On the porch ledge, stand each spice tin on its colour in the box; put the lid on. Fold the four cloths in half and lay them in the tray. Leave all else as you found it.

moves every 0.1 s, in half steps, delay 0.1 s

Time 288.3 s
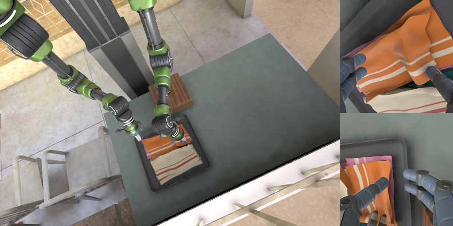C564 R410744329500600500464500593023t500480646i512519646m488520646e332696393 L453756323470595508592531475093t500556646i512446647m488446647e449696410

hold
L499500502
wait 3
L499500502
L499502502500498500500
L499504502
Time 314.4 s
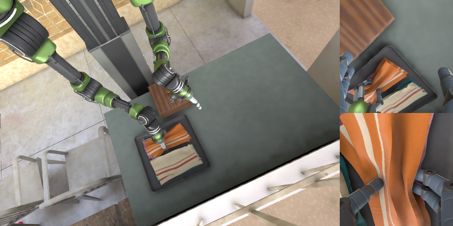C564 R437764322500600500463500593038t500472645i512528646m488526646e355698379 L477722358500600500591500458126t500575645i512426647m488426647e446697444

R498502501t500483501i500516501m500518501
Rt500481501i500517500m500519500
Rt500483500
Rt500487499
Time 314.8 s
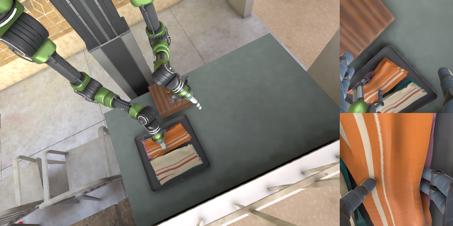C564 R437764322500600500463500593070t500457646i512544647m488543647e355698379 L477722358500600500591500458126t500575645i512426647m488426647e446697444

Rt500491499
R499502502t500494500
hold
R499500502t500498500
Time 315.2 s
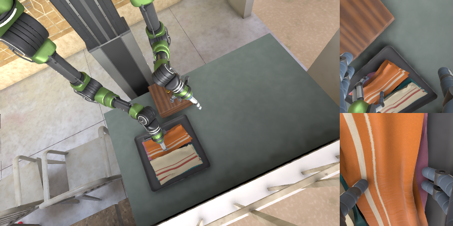C564 R437764322500600500463500593083t500447645i512547647m488547647e355698379 L477722358500600500591500458126t500575645i512426647m488426647e446697444

Rt500501500
Rt500502500
Rt500503500
Rt500503500
Rt500504501
R499498502t500504501
Rt500504501
Rt500504500
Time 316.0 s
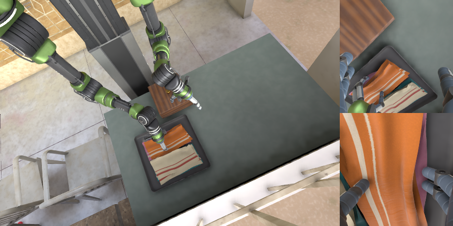C564 R437764322500600500463500593081t500449646i512547647m488547647e355698379 L477722358500600500591500458126t500575645i512426647m488426647e446697444

hold
R498500501t500503500
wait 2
R497500503
R496500505t500501500
R496500507
R495500509
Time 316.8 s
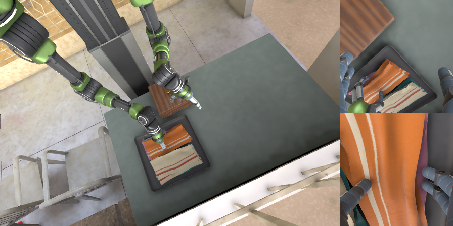C564 R437764323500600500463500593078t500452645i512547647m488547647e355698379 L477722358500600500591500458126t500575645i512426647m488426647e446697444

R495500511
R495500511t500500501
R495500511t500500501
R495500509t500500501
